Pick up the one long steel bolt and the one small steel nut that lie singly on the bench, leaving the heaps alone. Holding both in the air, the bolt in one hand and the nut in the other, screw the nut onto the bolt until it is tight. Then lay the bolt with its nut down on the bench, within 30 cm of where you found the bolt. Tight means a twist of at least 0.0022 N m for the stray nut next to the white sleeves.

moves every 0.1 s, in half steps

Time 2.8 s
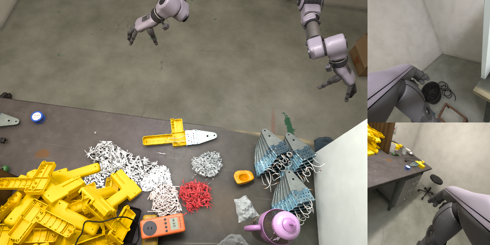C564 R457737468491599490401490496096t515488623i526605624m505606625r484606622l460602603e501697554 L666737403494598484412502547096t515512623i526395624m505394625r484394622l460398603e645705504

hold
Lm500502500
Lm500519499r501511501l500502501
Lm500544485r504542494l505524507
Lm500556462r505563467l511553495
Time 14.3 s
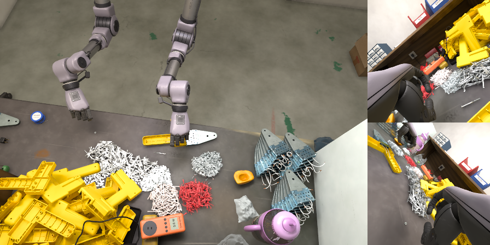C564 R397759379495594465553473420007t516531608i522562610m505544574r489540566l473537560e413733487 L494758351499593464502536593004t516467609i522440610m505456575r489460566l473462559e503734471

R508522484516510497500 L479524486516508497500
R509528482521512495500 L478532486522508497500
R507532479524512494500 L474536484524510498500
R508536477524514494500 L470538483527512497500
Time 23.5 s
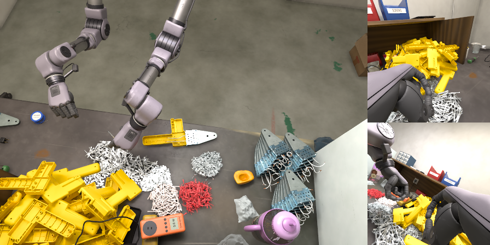C564 R401728365531583453521446419000t516539609i521551610m505543573r489540565l473537559e405728478 L437742347453586518540503592000t515461608i521449609m505456565r488458557l472460552e486710439

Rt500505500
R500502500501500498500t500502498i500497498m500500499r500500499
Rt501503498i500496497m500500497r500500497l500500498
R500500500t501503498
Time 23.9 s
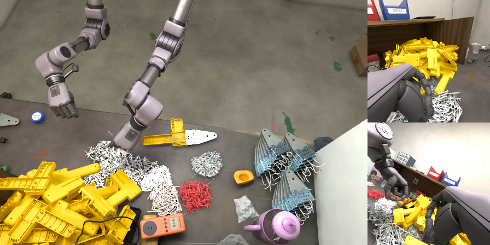C564 R401728365532582453521446418000t515540608i521550609m505544572r489540564l473537559e405728478 L437742347452586517540504592000t515461608i521449609m505456565r488458557l472460552e486711439

Rm500500497r500500497l500500497
R497502503500502500500t501502499i500497499m500500498
R487510512502508501500t500499500i500502500m500499500r500500499l500501500
R479522524505514504500t500493500i501508500m500500503r500500503l500500502
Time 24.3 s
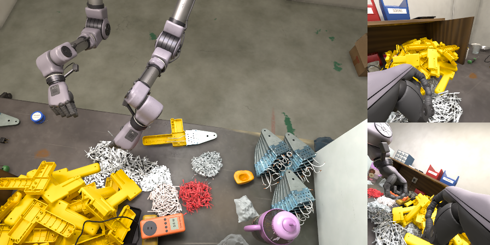C564 R399730367530583453518447417000t515540608i521551610m505543571r489540562l473538557e405729480 L437742347452586517540504592000t515461608i521449609m505456565r488458557l472460552e486711439

R470530536507520505500t500491501i501511500m500500504r500500504l500500503
R464536542507524505500t500492500
R458540547506528506500
R455542548508530507500i500502500
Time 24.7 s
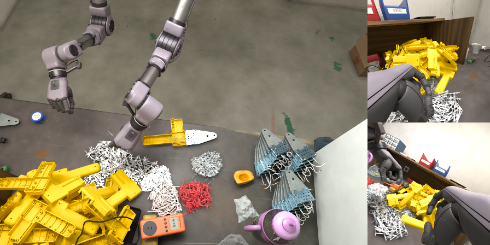C564 R391736375519586453505451413006t515531609i522561610m505543574r489540566l473538559e407734489 L437742347452586517540504592000t515461608i521449609m505456565r488458557l472460552e486711439

R455544550509530505500
R455544548509530505500
R453544549508532507500
R455544550508532507500
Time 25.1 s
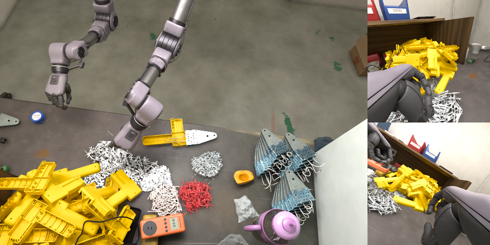C564 R381746386505589456487456411007t515531608i522562610m505543574r489540566l473538559e410737500 L437742347452586517540504592000t515461608i521449609m505456565r488458557l472460552e486711439

R455544550510530508500
R456542546510528508500
R461536539507526505500
R470530532505522504500
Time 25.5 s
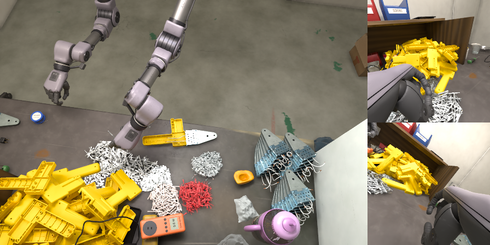C564 R370756397491592462468461414007t515531608i522562610m505543574r489540566l473538559e411739509 L437742347452586517540504592000t515461608i521449609m505456565r488458557l472460552e486711439

R479522522505514504500
R486514514503510503500
hold
R499502502
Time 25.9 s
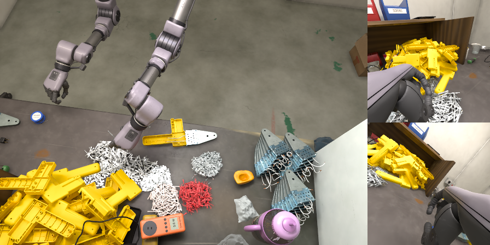C564 R367758400487593464463462415007t515531608i522562610m505543574r489540566l473538559e411739511 L437742347452586517540504592000t515461608i521449609m505456565r488458557l472460552e486711439

hold
hold
B499502502
B497509509
B493521521
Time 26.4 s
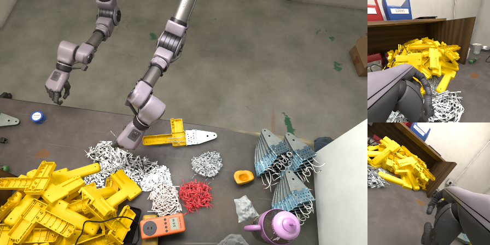C564 R371758399488593464465462414007t515531608i522562610m505543574r489540566l473538559e413739511 L442742347452586517538504592000t515461608i521449609m505456565r488458557l472460552e489711440

B488534535
B483546546
B480553553
Li500504497 B478557557
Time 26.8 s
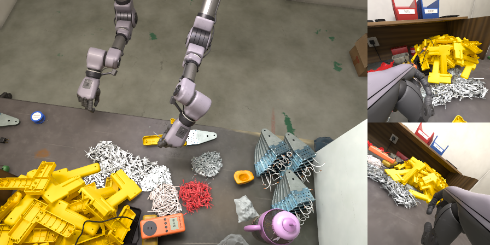C564 R412758389493593463478462410007t515531608i522562610m505543574r489540566l473538559e434739507 L489742349450586509524504597000t515461608i521449609m505456565r488458557l472460552e518711446

B479556556
B480551552
B483544546
B487535537
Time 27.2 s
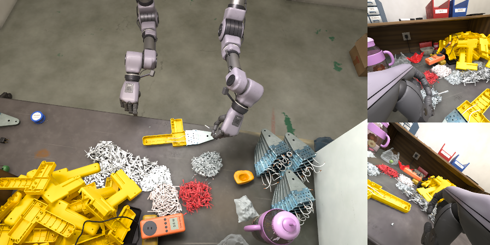C564 R455759387499593462492462408007t515531608i522562610m505543574r489540566l473538559e460739506 L537742358449586502510504599000t515461608i521449609m505456565r488458557l472460552e552711460

B491524524
B496510511
hold
hold
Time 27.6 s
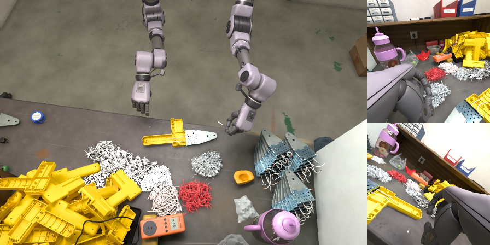C564 R462758387500593462495462408007t515531608i522562610m505543574r489540566l473538559e467739507 L546742361449586500506504600000t515461608i521449609m505456565r488458557l472460552e562711465

hold
hold
hold
hold
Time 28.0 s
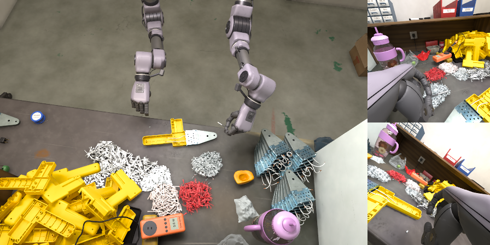C564 R462758387500593462494462408007t515531608i522562610m505543574r489540566l473538559e467739507 L546742361449586500507504600000t515461608i521449609m505456565r488458557l472460552e561711464

R501508496504504499500
R505516493511506498500
R508522488518510498500
R507526486522512499500
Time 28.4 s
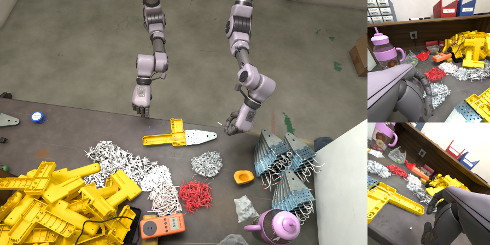C564 R463762386500596472489472405007t515531608i522562610m505543574r489540566l473538559e469738503 L546742361449586500506504600000t515461608i521449609m505456565r488458557l472460552e561711464

R508532484524512498500
R510536484524514498500
R510538483526516499500
R510540484526514499500
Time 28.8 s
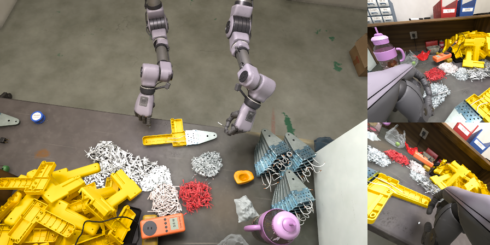C564 R466771383499600490478490403007t515531608i522562610m505543574r489540566l473538559e473736493 L546742361449586500506504600000t515461608i521449609m505456565r488458557l472460552e561711464

R507540487520512497500
R503538491515508499500
R501534496509504499500
R503524499
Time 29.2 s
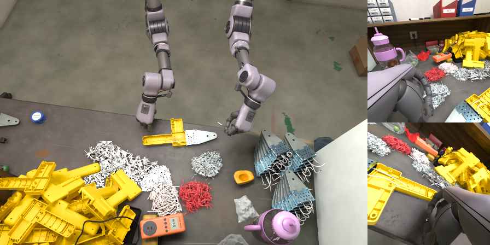C564 R466779381500600500473500404007t515531608i522562610m505543574r489540566l473538559e473734486 L546742361449586500506504600000t515461608i521449609m505456565r488458557l472460552e561711464

R500514500
hold
hold
R500498500
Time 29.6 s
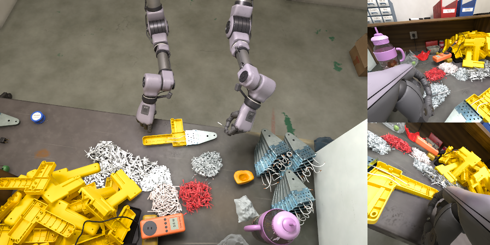C564 R466780381500600500473500404007t515531608i522562610m505543574r489540566l473538559e473734486 L546742361449586500507504600000t515461608i521449609m505456565r488458557l472460552e561711464

hold
R498506499
R496512499499502502500
R496514499
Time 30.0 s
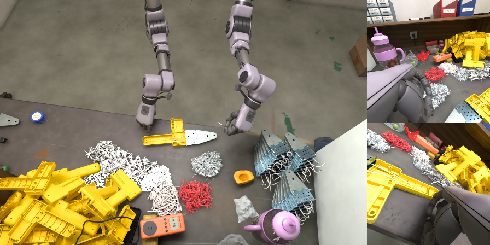C564 R466781381499600500472499404007t515531608i522562610m505543574r489540566l473538559e473734486 L546742361449586500507504600000t515461608i521449609m505456565r488458557l472460552e561711464

R500512500500500500500
R500508500
R500506500
R497504501
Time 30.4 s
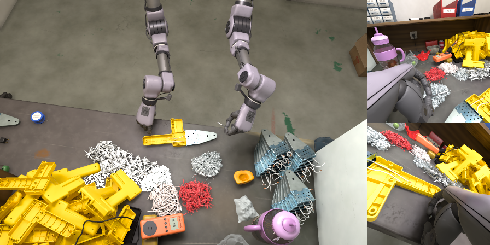C564 R466783381500600500472500404007t515531608i522562610m505543574r489540566l473538559e473734486 L546742361449586500507504600000t515461608i521449609m505456565r488458557l472460552e561711464

hold
R497500503
R497498503
R497498503
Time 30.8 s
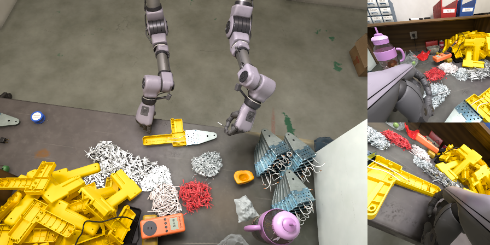C564 R465783382500600500472500404007t515531608i522562610m505543574r489540566l473538559e472734486 L546742361449586500507504600000t515461608i521449609m505456565r488458557l472460552e561711464

R497498501
R497498501
R497498503 Lt501498500
R497498503
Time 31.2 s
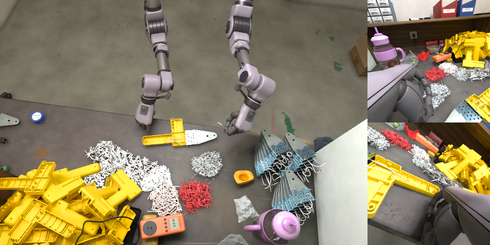C564 R464783382500600500472500404007t515531608i522562610m505543574r489540566l473538559e472734487 L546742361449586500507504600000t515461608i521449609m505456565r488458557l472460552e561711464

R497498503
R497494501
R498492499
R496490494500506500500
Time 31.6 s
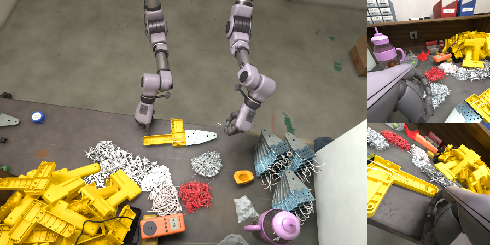C564 R464781383500600500472500404007t515531608i522562610m505543574r489540566l473538559e472735487 L546742361449586500507504600000t516461608i521449609m505456565r488458557l472460552e561711464

R493490489500512500500
R492494487500514500500
R493498489500512500500
R494500492500508500500
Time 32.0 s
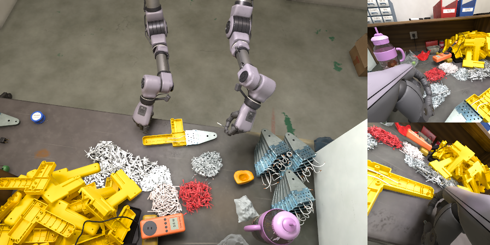C564 R462780380500600500463500407007t515531608i522562610m505543574r489540566l473538559e472734484 L546742361449586500506504600000t516461608i521449609m505456565r488458557l472460552e561711464

hold
R500500500
hold
hold
hold
